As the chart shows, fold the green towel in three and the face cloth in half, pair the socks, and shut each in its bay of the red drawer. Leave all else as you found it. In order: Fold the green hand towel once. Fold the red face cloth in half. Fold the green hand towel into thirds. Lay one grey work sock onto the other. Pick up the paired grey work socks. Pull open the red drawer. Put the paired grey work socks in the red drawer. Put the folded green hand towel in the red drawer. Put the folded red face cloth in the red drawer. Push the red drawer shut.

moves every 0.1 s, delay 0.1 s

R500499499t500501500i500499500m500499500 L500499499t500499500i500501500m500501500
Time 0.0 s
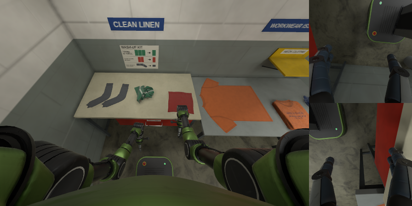C558 R554742333500600500501500600126t500425646i512574647m488574647e553654270 L466760303500600500499500400126t500575645i512426647m488426647e445657251

R494497496501503500500t500509500i500491500m500491500 L500496500500497500500t500491500i500509500m500509500
R485493491504507500500t500512500i500488500m500488500 L500491503500492500500t500488500i500512500m500512500
R475489486506512500500t500511499i500489499m500489499 L499485506501487501500t500489500i500511500m500511500
R467484484507516501500t500510499i500490499m500490499 L499480508501483501500t500489500i500511500m500511500
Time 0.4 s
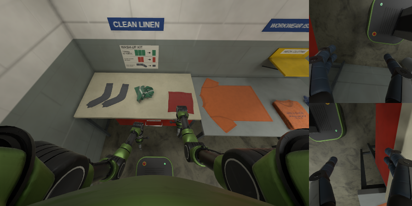C558 R550740331500600504509496600107t500437646i512561647m488561647e552655264 L466758304500600500507500400109t500564646i512438647m488438647e444658250

R462480486506519501500t500511500i500489500m500489500 L500476509501480501500t500489500i500511500m500511500
R461477490505520501500t500512500i500488500m500488500 L500474512501478501500t500489500i500511500m500511500
R460474496504521502500t500512500i500488500m500488500 L500474513501478501500t500489500i500511500m500511500
R460472501503521502500t500512500i500488500m500488500 L499474515501478501500t500489500i500511500m500511500
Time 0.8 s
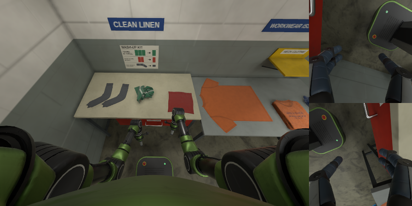C558 R538733328502599510530490595083t500449645i512549647m488549647e552657256 L466750308498600501529502404085t500552646i512450647m488450647e443658249

R459469504502521503500t500512500i500488500m500488500 L499474516501479501500t500489500i500511500m500511500
R458465506500521503500t500512500i500488500m500488500 L499474517501479501500t500489500i500512500m500512500
R458460505499521503500t500512500i500488500m500488500 L499474518501478500500t500489500i500512500m500512500
R458456504497521502500t500507499i500495499m500495499 L499474518501478500500t500488500i500512500m500512500
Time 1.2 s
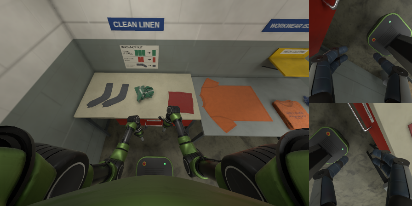C558 R521720330502599511557490582051t500466646i512533647m488533647e550657254 L465739315497600501557503418054t500536646i512465647m488465647e443658247

R459453503496520502500t500503500i500497500m500497500 L499474520501478500500t500488500i500512500m500512500
R459451501496520502500t500506499i500496499m500496499 L499474521501479500500t500493498i500506499m500506499
R461449499496519502500t500513497i500490498m500490498 L499474522501478500500t500496500i500504500m500504500
R463448498495518503500t500503500i500498500m500498500 L499474522501478500500t500494499i500505499m500505499
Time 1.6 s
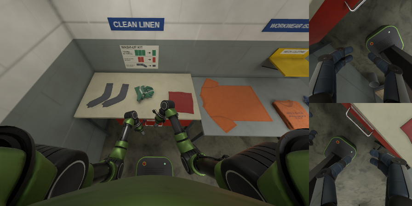C558 R508705331503600507574493567040t500472645i512529646m488529646e548657257 L465731322496600501575504434034t500526645i512475647m488475647e443658248

R467452497495516503500t500496501i500502501m500502501 L499474523501478500500t500487496i500510497m500510497
R472459497496514503500t500493502 L499475524500479500500t500496499i500503499m500503499
R481471497497510502500 L499475525500479499500t500504501i500497501m500497501
R490485498 L499475526501478499500
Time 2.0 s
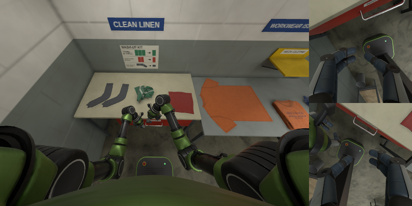C558 R495687330500600501586499551041t500471645i512528646m488528646e544655263 L465721332496600500592504460023t500520644i512480646m488480646e444657253

R497495499 L499475527501478499500i500497501m500497501
R500499499 L499475528501478500500
L499475529500479499500
L499476530500479499500
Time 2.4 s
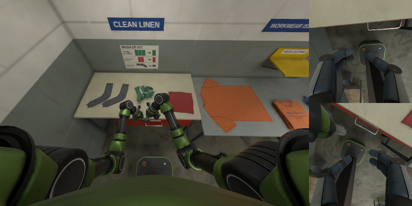C558 R494686330500600500587500550041t500470646i512529646m488529646e544655263 L464712342497600500599503487029t500524645i512477646m488477646e444657258

L499476531500478499500
L499476532501478499500
L498475532501478499500
L498475533501479499500
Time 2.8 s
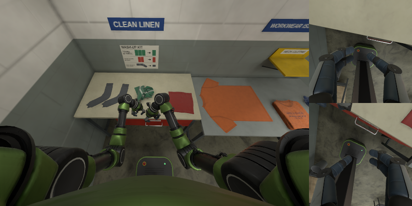C558 R494686330500600500587500550041t500470646i512529646m488529646e544655263 L464705352498600499599502511029t500524645i512477646m488477646e444656264

L499474534501479499500
L500474535501479499500
L500476533501480500500
L500479529501483500500
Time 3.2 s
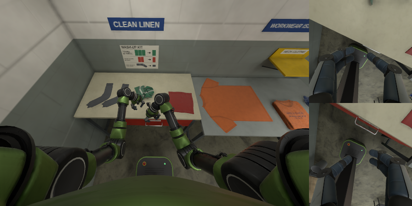C558 R494686330500600500587500550041t500470646i512529646m488529646e544655263 L463696365500600499593500537029t500524645i512477646m488477646e444654272

L500485520501488500500
hold
L500497502
hold
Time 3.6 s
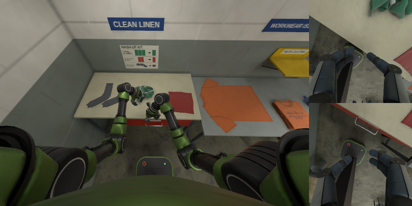C558 R494686329500600500587500550041t500470646i512529646m488529646e544655263 L463691372500600500587500549029t500524645i512477646m488477646e444651278

hold
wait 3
R501499499 L500499498
R501499498
hold
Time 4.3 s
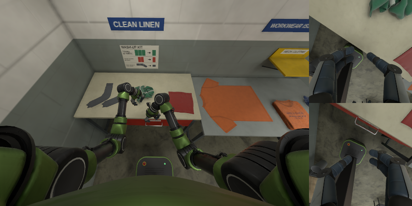C558 R494686329500600500587500550041t500470646i512529646m488529646e544655263 L463691372500600500587500549029t500524645i512477646m488477646e444652278

hold
L501499499
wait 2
B503505497
B509512493
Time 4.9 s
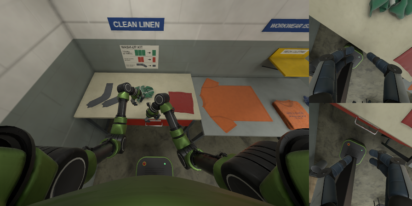C558 R494686329500600500587500550041t500470646i512529646m488529646e544655263 L463691372500600500587500549029t500524645i512477646m488477646e444652279

B515520488
B520527483
B525534478
B529540475
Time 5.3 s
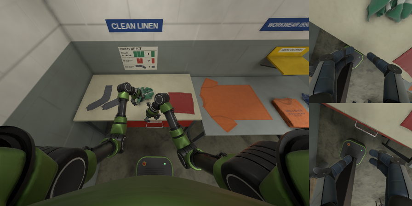C558 R494686330499600500587501550041t500470646i512529646m488529646e542655265 L462690373500600500587500549029t500524645i512477646m488477646e443651280

B533545472
B536549470
L500499498 B539552467
B540553466
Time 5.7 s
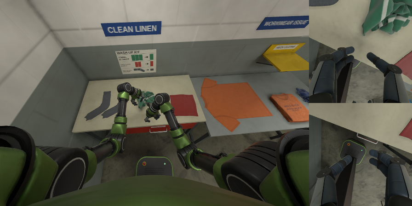C558 R494686330500600500587500550041t500470646i512529646m488529646e544655263 L463691372500600500587500549029t500524645i512477646m488477646e444651279

B541554466
B541554466
B539552467
B537549469
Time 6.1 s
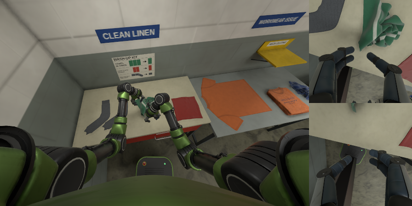C558 R495686330500600500587500550041t500470646i512529646m488529646e544655263 L463691372500600500587500549029t500524645i512477646m488477646e445652278

B534546471
B530541474
B526535478
B521529482
